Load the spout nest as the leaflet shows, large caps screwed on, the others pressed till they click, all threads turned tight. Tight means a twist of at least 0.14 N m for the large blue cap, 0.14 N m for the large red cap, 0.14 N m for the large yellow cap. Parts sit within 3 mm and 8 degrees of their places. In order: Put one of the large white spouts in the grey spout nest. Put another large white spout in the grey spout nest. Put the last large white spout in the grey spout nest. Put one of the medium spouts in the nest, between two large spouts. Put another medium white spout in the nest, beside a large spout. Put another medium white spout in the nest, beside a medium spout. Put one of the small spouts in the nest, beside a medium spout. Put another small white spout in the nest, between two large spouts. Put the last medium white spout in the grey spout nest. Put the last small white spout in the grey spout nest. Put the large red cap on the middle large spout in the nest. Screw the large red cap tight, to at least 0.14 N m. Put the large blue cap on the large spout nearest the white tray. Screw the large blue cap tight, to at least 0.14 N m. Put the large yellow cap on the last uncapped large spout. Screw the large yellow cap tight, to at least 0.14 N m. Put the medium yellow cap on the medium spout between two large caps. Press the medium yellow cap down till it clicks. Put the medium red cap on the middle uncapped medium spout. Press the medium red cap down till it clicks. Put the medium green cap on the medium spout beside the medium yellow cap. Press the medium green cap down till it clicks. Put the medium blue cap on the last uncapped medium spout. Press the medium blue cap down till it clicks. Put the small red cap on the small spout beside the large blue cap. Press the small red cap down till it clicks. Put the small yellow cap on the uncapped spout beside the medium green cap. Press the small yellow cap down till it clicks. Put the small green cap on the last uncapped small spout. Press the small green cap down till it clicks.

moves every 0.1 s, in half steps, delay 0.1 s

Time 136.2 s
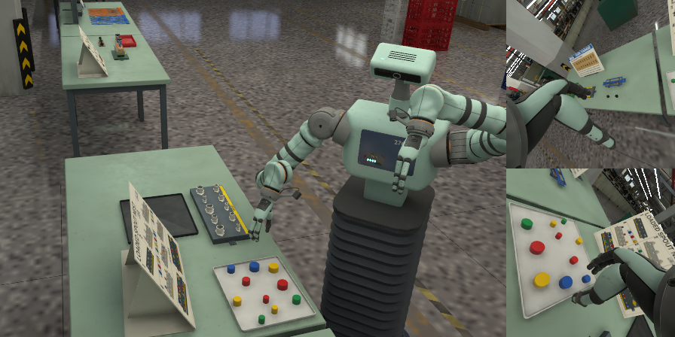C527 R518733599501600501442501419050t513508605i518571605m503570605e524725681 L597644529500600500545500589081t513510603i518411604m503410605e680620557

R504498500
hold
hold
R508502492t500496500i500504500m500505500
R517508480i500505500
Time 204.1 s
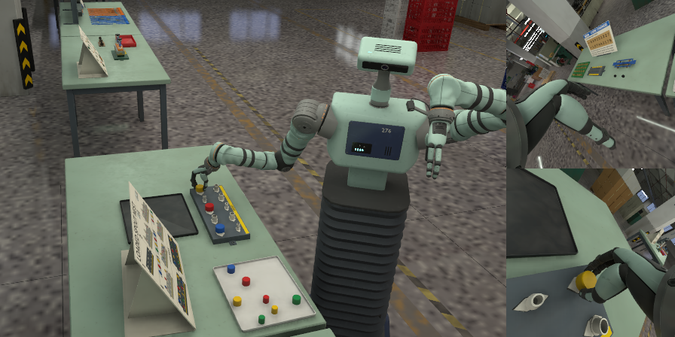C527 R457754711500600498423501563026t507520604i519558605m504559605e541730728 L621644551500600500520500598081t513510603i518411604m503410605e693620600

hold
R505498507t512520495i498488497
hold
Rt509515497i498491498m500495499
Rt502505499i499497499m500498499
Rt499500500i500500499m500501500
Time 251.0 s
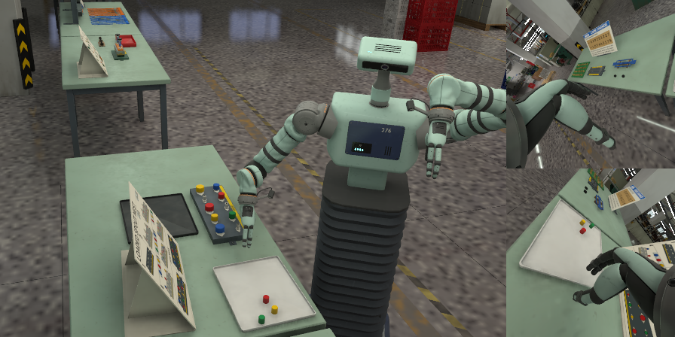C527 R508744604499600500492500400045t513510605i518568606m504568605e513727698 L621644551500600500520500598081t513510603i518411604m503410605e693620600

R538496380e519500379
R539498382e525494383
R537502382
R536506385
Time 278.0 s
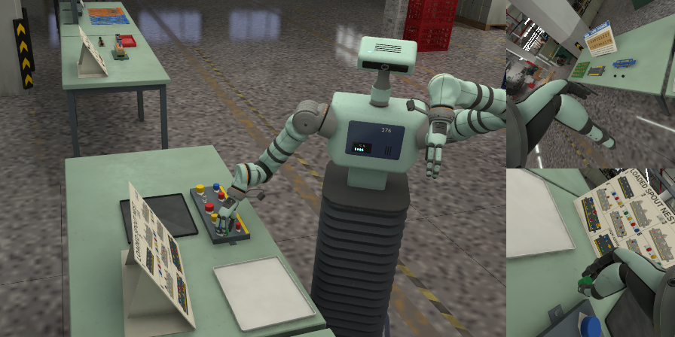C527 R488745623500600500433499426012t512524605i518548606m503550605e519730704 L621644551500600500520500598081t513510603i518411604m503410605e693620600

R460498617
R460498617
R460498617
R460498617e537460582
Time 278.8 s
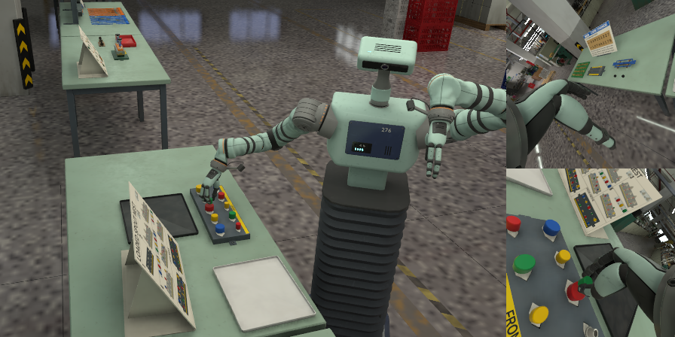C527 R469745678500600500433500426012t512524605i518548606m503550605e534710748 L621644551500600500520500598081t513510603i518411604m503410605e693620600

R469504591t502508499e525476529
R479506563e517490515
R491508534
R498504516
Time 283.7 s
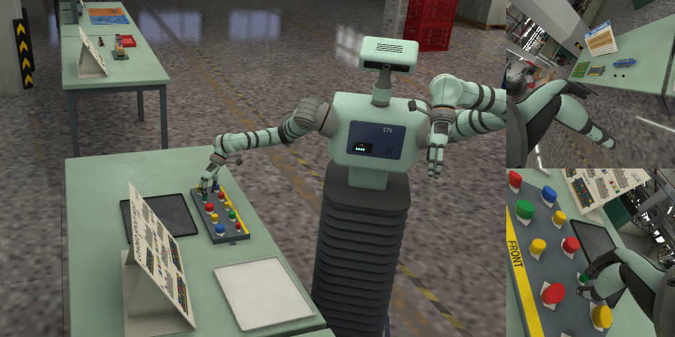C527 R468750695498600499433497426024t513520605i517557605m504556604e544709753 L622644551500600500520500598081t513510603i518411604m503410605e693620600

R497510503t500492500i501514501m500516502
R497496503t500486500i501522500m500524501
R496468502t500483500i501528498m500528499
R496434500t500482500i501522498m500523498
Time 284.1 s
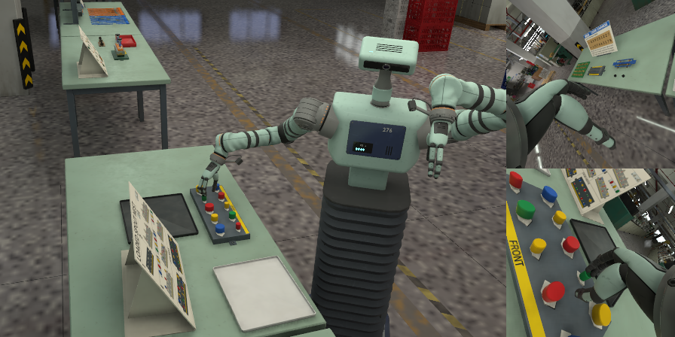C527 R468749696499600499433499426050t512511605i518573606m504574606e543706754 L621644552500600500520500598081t513510603i518411604m503410605e693620600

R481412501t500482499i500512499m500513499e461454516
R462408503t500487498m500505500e450472499
R435424506i499500500m500500501e434476487
R411446509e422470481
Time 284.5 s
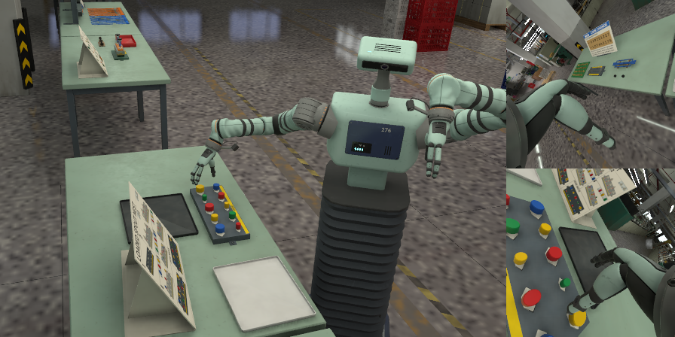C527 R463733696499600500433500426080t512492604i518590604m504591605e536700756 L621644552500600500520500598081t513510603i518411604m503410605e693620600

R397464508e420474471
R395474509e423482461
R408478508
R425480508
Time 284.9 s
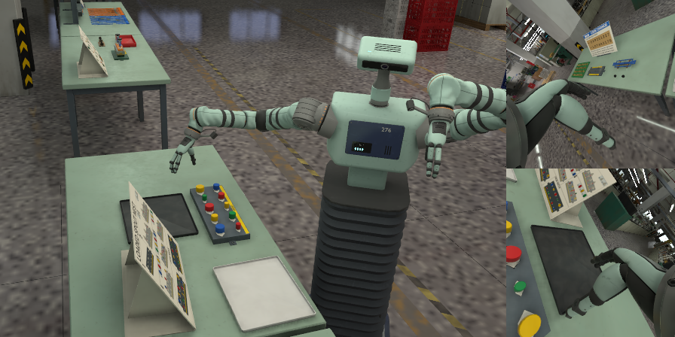C527 R438724699501600499433500426080t512489603i518589604m504590605e515693748 L621644552500600500520500598081t513510603i518411604m503410605e693620600

R448484506
R471492503
R488496503
hold
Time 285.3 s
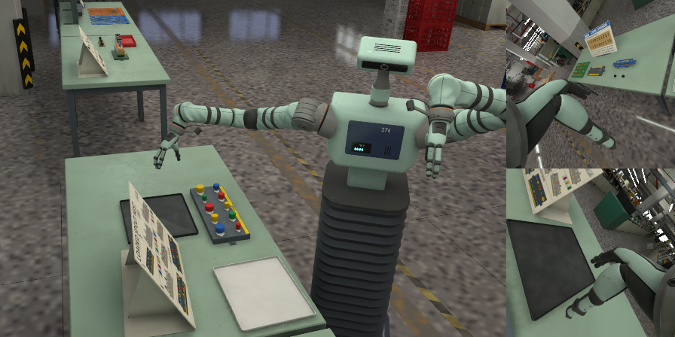C527 R428722699500600500433500426080t512489603i518589604m504590605e509691744 L621644551500600500520500598081t513510603i518411604m503410605e693620600

hold
hold
hold
hold
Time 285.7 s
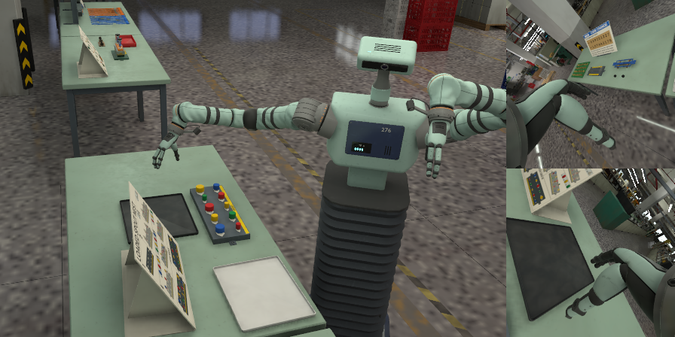C527 R428722700500600500433500426080t512489603i518589604m504590605e509691744 L621644551500600500520500598081t513510603i518411604m503410605e693620600

hold
hold
hold
hold
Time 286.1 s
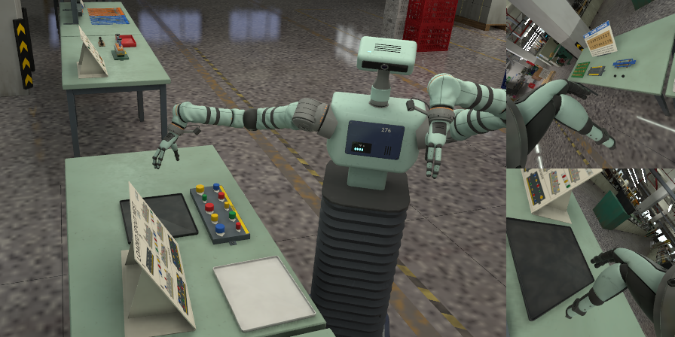C527 R428722700500600500433500426080t512489603i518589604m504590605e509691744 L621644551500600500520500598081t513510603i518411604m503410605e693620600

hold
hold
hold
hold
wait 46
done
